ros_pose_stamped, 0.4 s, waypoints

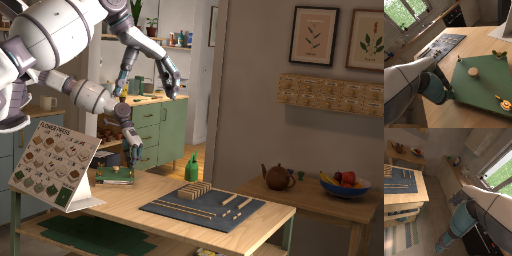R 392 -514 532, 1 -1 -100, 100 0 1, 119, tips 21 -14 152, 30 130 154, 6 130 155. L 592 431 72, 0 -1 -100, -45 89 -1, 0, tips 24 -45 153, 24 -71 155, 9 -55 82. Base. Camera 69 -1783 687, 34 92 -18, 94 -33 8
right_pose: {position: {x: 0.3925, y: -0.5145, z: 0.5321}, orientation: {x: 0.707, y: 0.707, z: 0.000, w: 0.007}}
right_gripper: {position: 0.1190}
right_thumb: {thumb_x: 0.0213, thumb_y: -0.0136, thumb_z: 0.1519}
right_index: {index_x: 0.0299, index_y: 0.1296, index_z: 0.1536}
right_middle: {middle_x: 0.0058, middle_y: 0.1303, middle_z: 0.1545}
left_pose: {position: {x: 0.5917, y: 0.4307, z: 0.0721}, orientation: {x: 0.229, y: -0.973, z: 0.003, w: 0.000}}
left_gripper: {position: 0.0000}
left_thumb: {thumb_x: 0.0242, thumb_y: -0.0455, thumb_z: 0.1525}
left_index: {index_x: 0.0242, index_y: -0.0705, index_z: 0.1553}
left_middle: {middle_x: 0.0089, middle_y: -0.0553, middle_z: 0.0816}
base: {forward: 0.0000, left: 0.0000, turn_left: 0.000}

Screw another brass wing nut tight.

right_pose: {position: {x: 0.3926, y: -0.5141, z: 0.5323}, orientation: {x: 0.707, y: 0.707, z: 0.000, w: 0.007}}
right_thumb: {thumb_x: 0.0212, thumb_y: -0.0135, thumb_z: 0.1519}
right_index: {index_x: 0.0300, index_y: 0.1295, index_z: 0.1536}
right_middle: {middle_x: 0.0057, middle_y: 0.1302, middle_z: 0.1545}
left_pose: {position: {x: 0.5904, y: 0.4301, z: 0.0680}, orientation: {x: 0.081, y: -0.997, z: 0.003, w: 0.002}}
left_thumb: {thumb_x: 0.0202, thumb_y: -0.0525, thumb_z: 0.1505}
left_index: {index_x: 0.0262, index_y: -0.0590, index_z: 0.1514}
left_middle: {middle_x: 0.0089, middle_y: -0.0557, middle_z: 0.0799}
base: {forward: 0.0000, left: 0.0001, turn_left: 0.000}
